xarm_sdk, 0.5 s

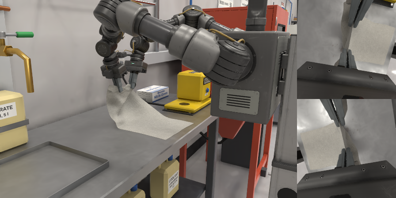R 603 -39 162, 1 34 -94, 100 -4 0, 3. L 607 51 162, -2 -34 -94, -100 5 1, 3. Camera -139 979 405, 52 -82 -24, -85 -53 0
right.set_servo_cartesian([603.0, -39.0, 162.5, -179.7, -20.1, 87.8])
right.set_gripper_position(22)
left.set_servo_cartesian([606.9, 50.8, 162.0, 179.6, -20.1, -92.6])
left.set_gripper_position(25)

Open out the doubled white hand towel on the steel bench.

right.set_servo_cartesian([699.6, -39.7, 88.1, -181.5, -20.2, 88.0])
right.set_gripper_position(37)
left.set_servo_cartesian([703.1, 50.8, 88.4, 181.4, -20.2, -92.8])
left.set_gripper_position(47)
